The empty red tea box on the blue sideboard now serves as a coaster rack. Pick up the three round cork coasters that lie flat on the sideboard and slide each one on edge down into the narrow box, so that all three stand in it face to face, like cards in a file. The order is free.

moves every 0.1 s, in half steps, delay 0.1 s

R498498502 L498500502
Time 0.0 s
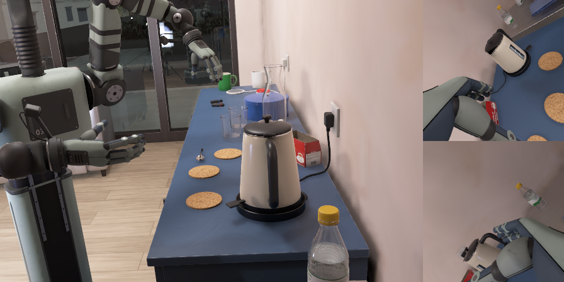C518 R451559457558485580581524446081t513490603i518589604m503590605r489590602e341537452 L491558584501600500433501575081t513510603i518411604m503410605r489410602e427491573

L504506499501500504500
L512518492500502510500
L526544480500506522500e550510515
L540572470502508535500e579520524
L541590461499510538500
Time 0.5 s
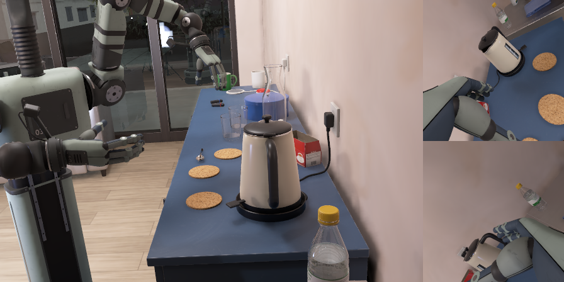C518 R450559456558485580581524446081t513490603i518589604m503590605r489590602e341537452 L495565581489599501436492576081t513510603i518411604m503410605r489410602e433492575

L533600453495510538500
L520600445492512535500
L505598438488512534500e585558523
L490590431483510529500e573558525
L481582424479508525500
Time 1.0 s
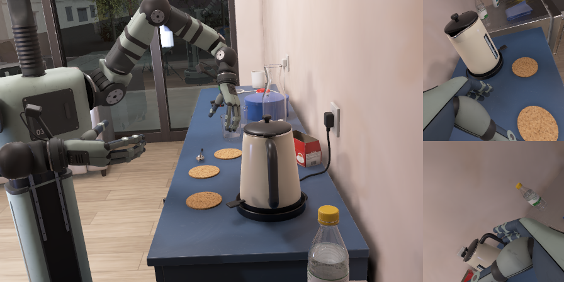C518 R451559456558485580581524446081t513490603i518589604m503590605r489590602e341537452 L501591565455589498451477584081t513510603i518411604m503410605r489410602e459505581

L476574417474504522500
L471566412468500519500
L467556407463496512500
L468548403460490507500
L475546410459484503500
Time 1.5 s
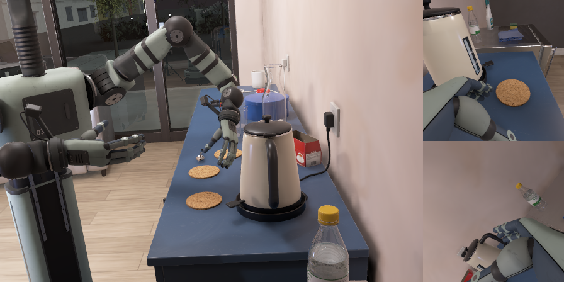C518 R451559457558485580581524446081t513490603i518589604m503590605r489590602e341537452 L494610540440576475455494589081t513510603i518411604m503410605r489410602e473521583

L485546422462482499500
L493540448470484497500
L496532475484490497500
L497520493
hold
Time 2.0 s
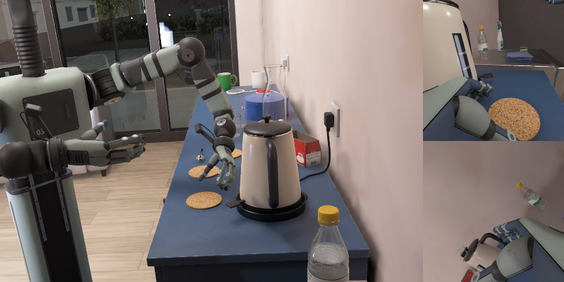C518 R451559457558485580581524446081t513490603i518589604m503590605r489590602e341537452 L492620525445567450445515582081t513510603i518411604m503410605r489410602e481538583

hold
hold
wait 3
L496498499
hold
hold
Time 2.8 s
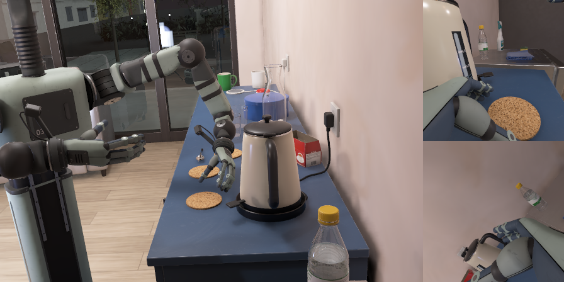C518 R451559457558485580581524446081t513490603i518589604m503590605r489590602e341537452 L491621525445567450445516582081t513510603i518411604m503410605r489410602e481538583

hold
L498504500
L501516494500502500500
L503524492
L501526496
L498518498
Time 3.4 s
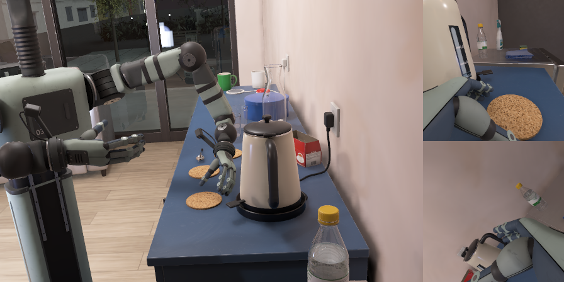C518 R451559457558485580581524446081t513490603i518589604m503590605r489590602e341537452 L492624523444567451446515583081t513510603i518411604m503410605r489410602e482542582

L494508497
L490502496
L487500492
L486500487
L487502481
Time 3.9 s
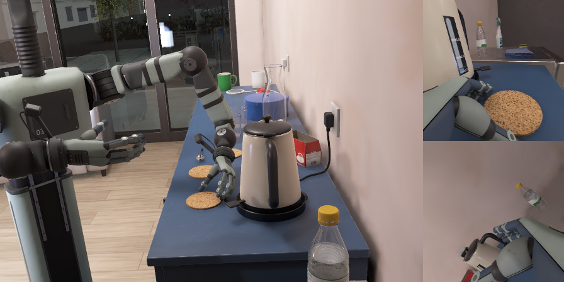C518 R451559457558485580581524446081t513490603i518589604m503590605r489590602e341537452 L491627522444567451446516582081t513510603i518411604m503410605r489410602e483544581

L483502467500498500500
L481502448500496498500
L475502433500496498500
R498500500 L468500427500496500500
L464500429500494500500
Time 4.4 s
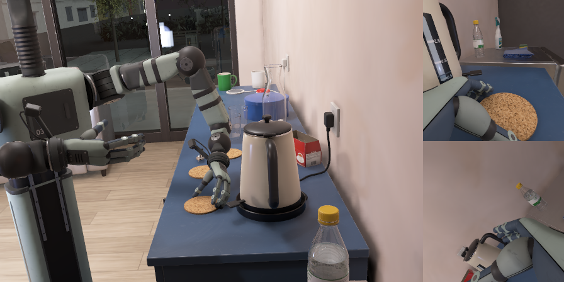C518 R451559457558485580581524446081t513490603i518589604m503590605r489590602e341537452 L487627511446567449444516581081t514512603i518411604m503410605r490409602e481543574

L459500432500494500500t498498501
L454500435500496500500r499501500
L450500438500496500500
L445500444500494500500t497498501
L444500450500494500500
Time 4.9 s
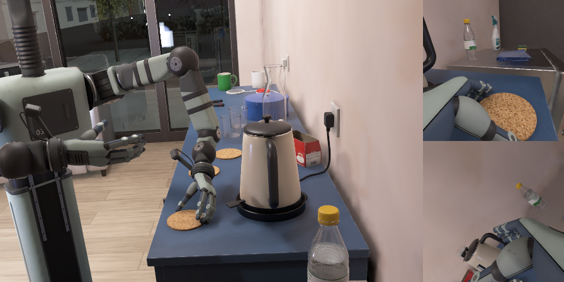C518 R451559457558485580581524446081t513490603i518589604m503590605r489590602e341537452 L476627492448567447440516579081t514511603i518411604m503410605r490409602e476542562

L448500459r499502501
L457500468500498498500t498497501
L469502478
L480500486498498500500r499502501
L489500494
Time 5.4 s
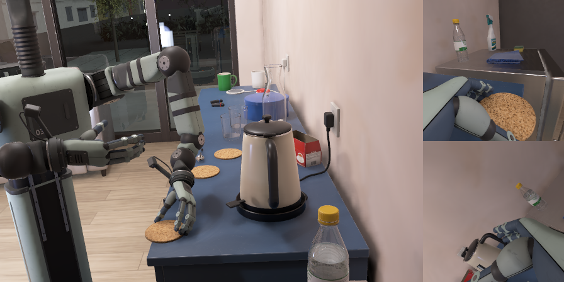C518 R451559456558485580581524446081t513490603i518589604m503590605r489590602e341537452 L464627481450567446438516577081t512510603i518411604m503410605r489409602e471540554

Lr499503501
L507500509t500499500
L519500522t501499500
L520500524t501500500
L512500514t500501500r499502501
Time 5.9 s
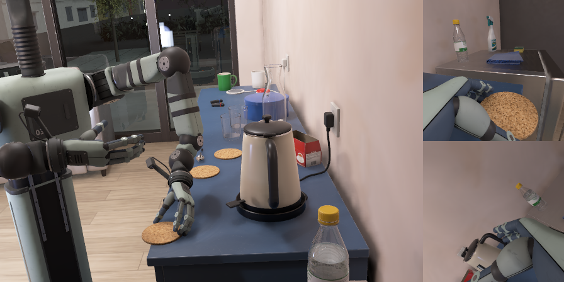C518 R451559456558485580581524446081t513490603i518589604m503590605r489590602e341537452 L465627482450567445438517576081t512509604i518411604m503410605r490410602e472541555

Lt500502500
hold
L500498502t499498501
L497494508500498498500t499493501i500503501m500504500r499503500
L493486515501496494500t499489501i500507501m500507500r500506499
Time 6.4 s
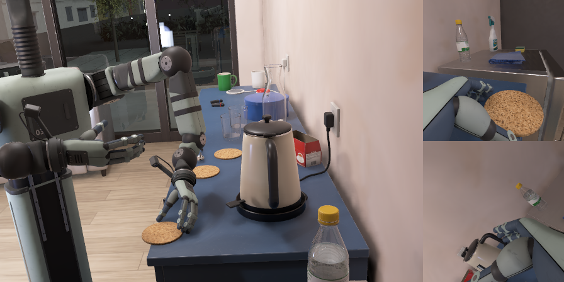C518 R451559456558485580581524446081t513490603i518589604m503590605r489590602e341537452 L466627483450567445437517576081t513510604i518411604m503411605r490411603e472541556

L487480518501492484500t500489501i500510501m500510500r500509499
L478482519498490475500t500492500i500511500m500511500r500510499
L475490514499486469500i500510500m500511500r500510500
L476496508500484464500t500498499i500510500m500511500r500511500
L475502502499484459500t500497498i500511500m500511500r500511500
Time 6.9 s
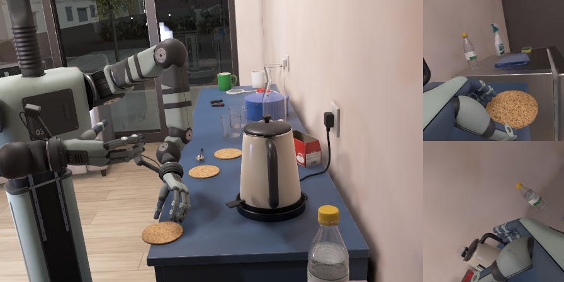C518 R451559457558485580581524446081t513490603i518589604m503590605r489590602e341537452 L462624487471575441435529570058t513496606i518426605m503426605r489425602e470535555

L473506501497482459500t500494499i500504500m500505500r500505500
L473508501497480459500t500491500i500504500m500505500r500505500
L474510499499480457500t500493500i500505500r500503500
L474512499499480457500t501478496i500516497m500509498
L474512499499482459500t500499500i500502500m500502500
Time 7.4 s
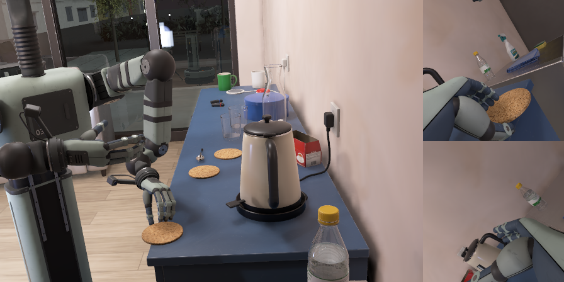C518 R451559456558485580581524446081t513490603i518589604m503590605r489590602e341537452 L457626486512578439440555558039t513487605i518436606m503435605r489435602e461540542

L478512496499482461500t500499500i500499500
L485512493498482463500t499507501i500493501m500497501
L492510490498484467500
L498504487499488471500
L502502490499492482500
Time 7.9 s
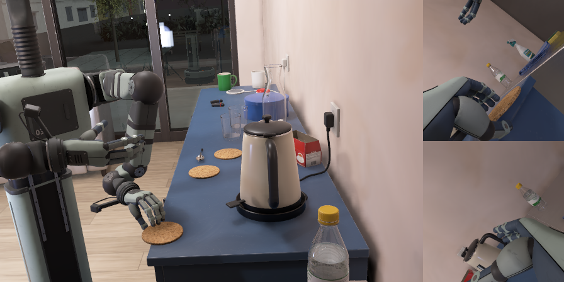C518 R451559456558485580581524446081t513490603i518589604m503590605r489590602e341537452 L454629484546568443453574549035t512485604i518437605m503437605r489436602e453552532

L505504495499496492500
L504504499
hold
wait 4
L501498504
hold
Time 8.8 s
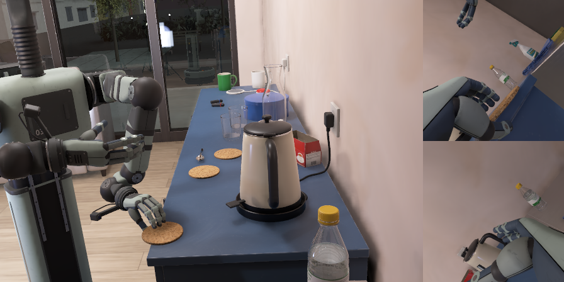C518 R450559456558485580581524446081t513490603i518589604m503590605r489590602e341537452 L455629482552565444457576548036t512485604i518437605m503436605r489436602e453556531

L501500504
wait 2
Lt500498500i500502500m500502500r500502500
Lt500495500i500505500m500505500r500505500
Lm500505500
Lt500496500i500505500m500505500r500505500
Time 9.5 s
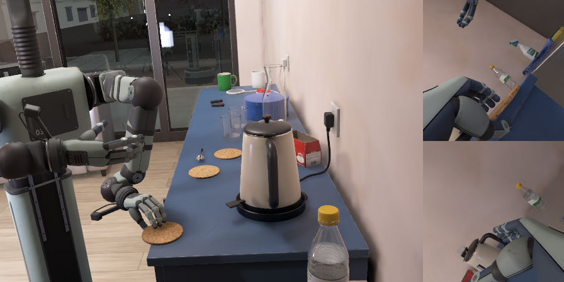C518 R451559456558485580581524446081t513490603i518589604m503590605r489590602e341537452 L455630483552565444457576548030t512482604i518440605m503439605r489439602e453556531

Lt500497500i500505500m500505500r500505500
Lt500497500i500505500m500505500r500505500
Lt500497500i500505500m500505500r500505500
Lt500497500i500505500m500505500r500505500
Lt500496500i500505500m500505500r500505500
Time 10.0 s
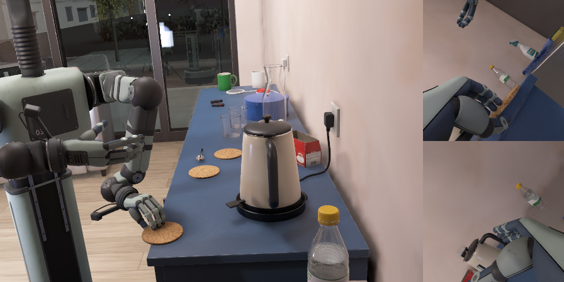C518 R451559456558485580581524446081t513490603i518589604m503590605r489590602e341537452 L455630483552565444457576548018t513478604i518447605m503446605r489446602e453556531

Li500501500m500500499r500505500
Lt500496500i500499499m500500499r500505500
Lt500496500r500505500
Lt500498500r500501500
Lt500496499i500504500m500501500r500502499
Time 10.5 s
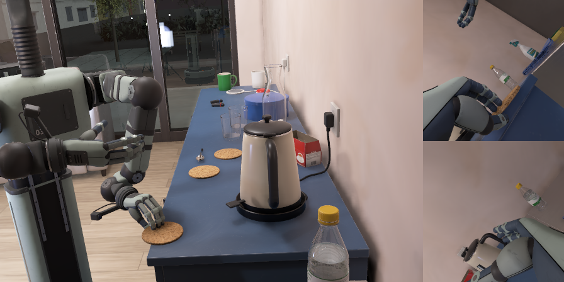C518 R450559456558485580581524446081t513490603i518589604m503590605r489590602e341537452 L455629483552564444457576548014t513474605i518448605m503447605r489451603e453556531

Lt501493497i500505499m500502499r500503499
Lt501492497i500506499
Lt501491497i500506498m500503499
Lt501491497m500503499
Lt501489497i499506498r501504499
L499496504t501488497i499507498m500504499
L503482505
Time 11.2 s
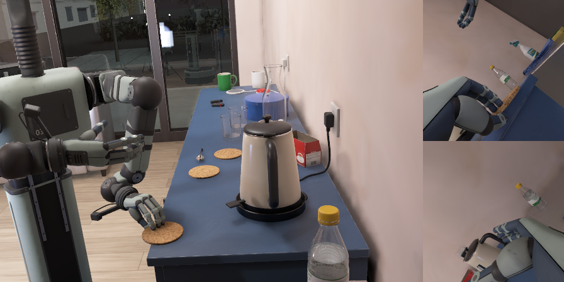C518 R450559456558485580581524446081t513490603i518589604m503590605r489590602e341537452 L455629483552564444457577548011t513472604i518450605m503448605r489451603e452556531

L510464510501502504500
L530442528502506514500
L549428545503512527500i500508497m500503499r500504498
L563430558503516539500
L568442563504518545500i500508498
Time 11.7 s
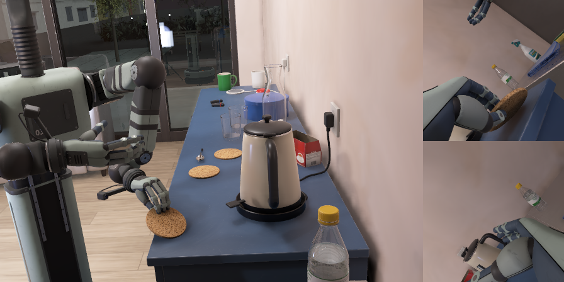C518 R451559456558485580581524446081t513490603i518589604m503590605r489590602e341537452 L461618488542570442452571551003t513467603i517452604m503452604r490454602e456540538

L570452565506514548500t500492497r500501500e488408555
L570458563507512544500m500501500e521434577
L575464568505510541500i499508497m500502500e531446589
L581464573505508541500r501502499e518452582
L584464576507504540500
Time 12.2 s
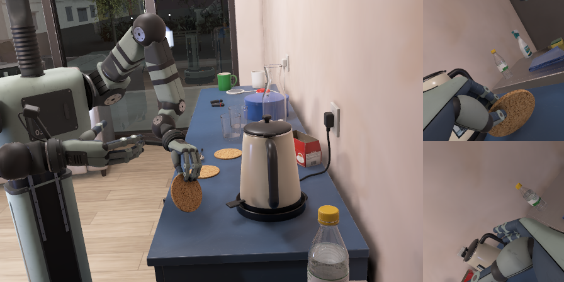C518 R450559456558485580581524446081t513490603i518589604m503590605r489590602e341537452 L479605504503582443435545561002t513467603i518453605m503453604r489454602e458516557

L588466578510500536500
L588468578511496532500
L588470576511492528500
L588472576512486524500t499491497i500509497m500502499r500501500
L590474579513482519500
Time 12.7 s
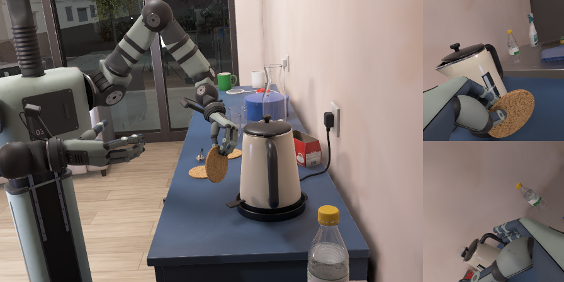C518 R451559457558485580581524446081t513490603i518589604m503590605r489590602e341537452 L502596525476582449424517562002t513467603i517453605m503453604r490455602e461509575

L588474578516478513500
L588474576517474509500
L587474574519470505500
L586474576520464501500
L586476576523460496500
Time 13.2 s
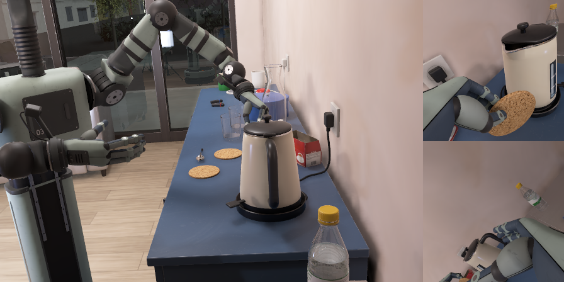C518 R451559457558485580581524446081t513490603i518589604m503590605r489590602e341537452 L527590547476586455411499545002t513468603i518454605m503453604r490454602e463509583

L585478574526456492500e502508474
L579480569528454491500e501510460
L574482564528454489500
L567484556531452485500
L558490549531454485500
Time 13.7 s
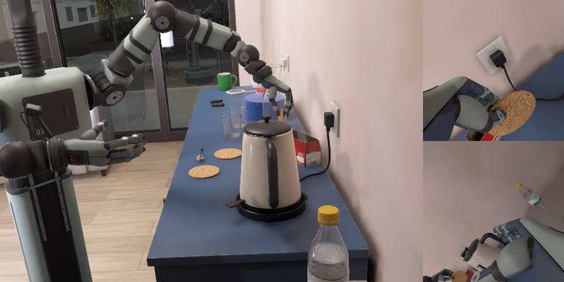C518 R451559457558485580581524446081t513490603i518589604m503590605r489590602e341537452 L550585567497596471400498505002t513468603i518454605m503453604r490454602e464510578

L546494538527458486500
L536498529522464488500
L523500518516478491500t500491497m501503499
L512502512509488495500
L503502509
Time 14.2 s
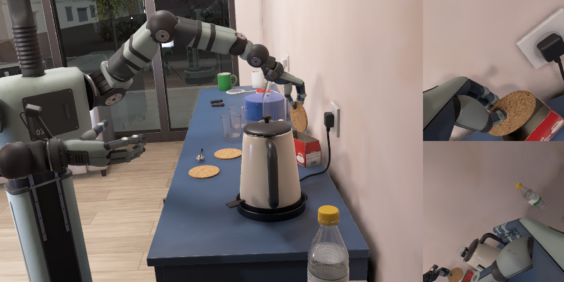C518 R451559456558485580581524446081t513490603i518589604m503590605r489590602e341537452 L563583577513599494405511471002t513468603i518454605m503453604r490454602e465517566

hold
hold
L498498500
hold
L498500502500500498500
L496508501502500498500
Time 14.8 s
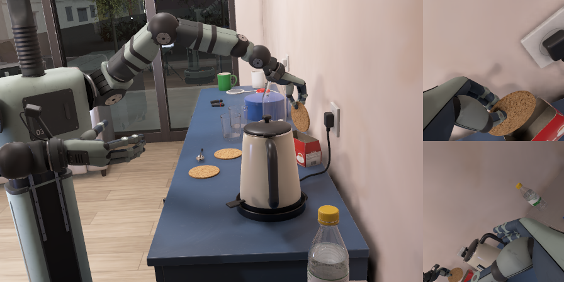C518 R451559457558485580581524446081t513490603i518589604m503590605r489590602e341537452 L564584578514599496406512469002t513468603i518454605m504454604r490454602e465518565

L493518503507500497500
L493532503513498494500
L491542505518496491500
L493554503513496494500
L496562501507498497500
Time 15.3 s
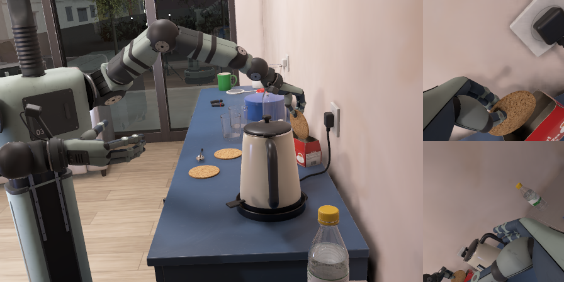C518 R451559457558485580581524446081t513490603i518589604m503590605r489590602e341537452 L563592579519598506407520469002t513468603i518454605m504454604r490454602e465522559

L497562504t501491497m500503498r499500500
L497552504
L496536501
L496518501
L496506501
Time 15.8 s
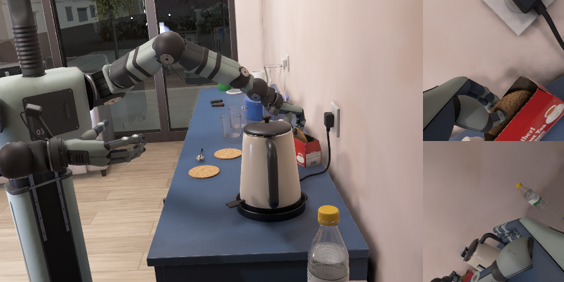C518 R451559457558485580581524446081t513490603i518589604m503590605r489590602e341537452 L563606579519598508407521469002t513468604i518454605m504454604r489454602e468530556

L498500500
hold
L498498502
hold
L498502502
L498506502
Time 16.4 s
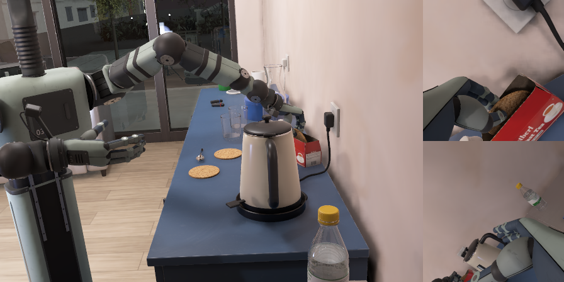C518 R451559457558485580581524446081t513490603i518589604m503590605r489590602e341537452 L563607579519598508407521469002t513468604i518454605m504454604r489454602e469531556

L498508502
L498510502i499509496r500501500
L498510502
L498498502
L498494500
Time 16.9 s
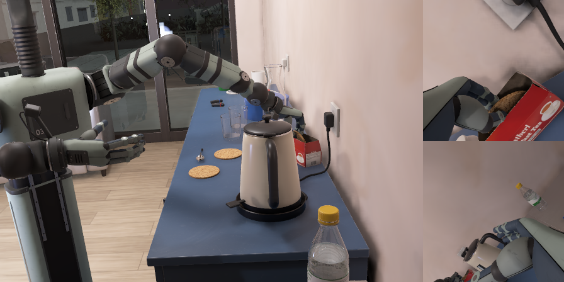C518 R451559457558485580581524446081t513490603i518589604m503590605r489590602e341537452 L563609579519598508407521469002t513469604i518455604m504454603r489454602e469532556

hold
hold
hold
hold
L498498502t501491497i500506497m500502499
Lt500497499i500502499m500501500
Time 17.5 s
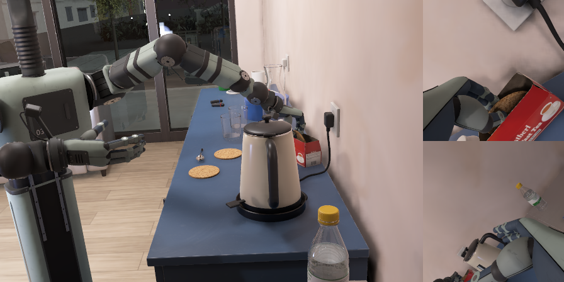C518 R451559457558485580581524446081t513490603i518589604m503590605r489590602e341537452 L563608579519598508407521469002t513469604i518455604m504454603r489454602e469532556

Lt500501500i500499500m500499500r500499500
hold
Lt500501500i500499500m500499500r500498500
Lt500501500i500499500m500499500
Lt500502500i500499500m500498500r500498500
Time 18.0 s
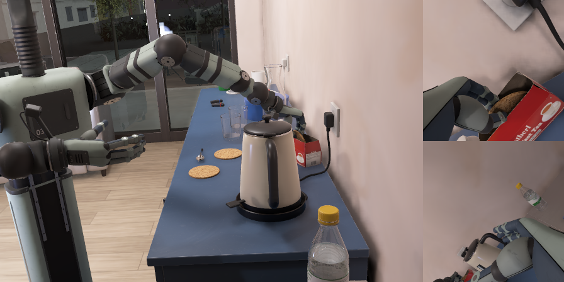C518 R451559457558485580581524446081t513490603i518589604m503590605r489590602e341537452 L563608579519598508407521469005t513471604i518453605m504453603r489453602e469532556

Li500499500
Lt500502500m500499500
Lt500502500
L498496502t500502500
L496490501
L494484499
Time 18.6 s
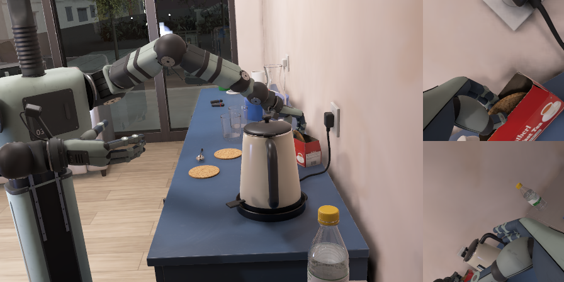C518 R451559457558485580581524446081t513490603i518589604m503590605r489590602e341537452 L563608579519598508407521469008t513472604i518452605m504451603r489451602e469532557

L492478499i500498500m500499500r500498500
L492472499i500497500m500498501r500496500
L494468499t500500501i500497501m500497502
L496468499r501498500
L498470500i500498501
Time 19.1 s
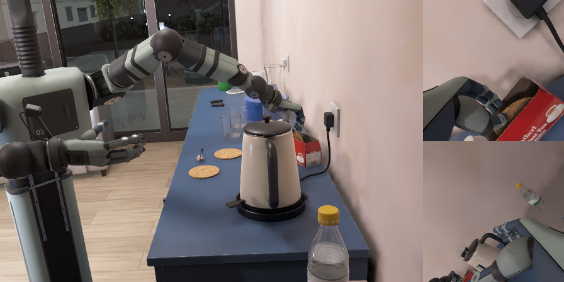C518 R451559457558485580581524446081t513490603i518589604m503590605r489590602e341537452 L562603579519598508407521469011t513473604i518450605m504450604r489448602e467528556

L498478502i500499500
L500486502
hold
hold
hold
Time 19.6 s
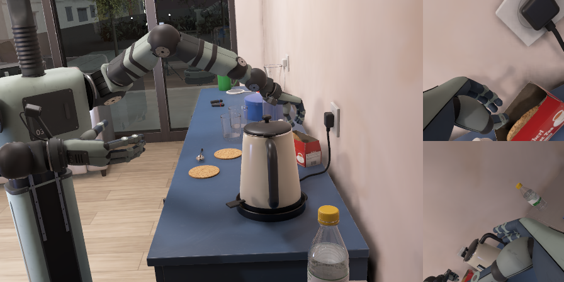C518 R451559457558485580581524446081t513490603i518589604m503590605r489590602e341537452 L562598579519598508407521469013t513473605i518448605m504449605r490448602e466525557

hold
hold
L494498499
hold
L496498499
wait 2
L491492503494506497500t500503500i500498500m499497500r500497500
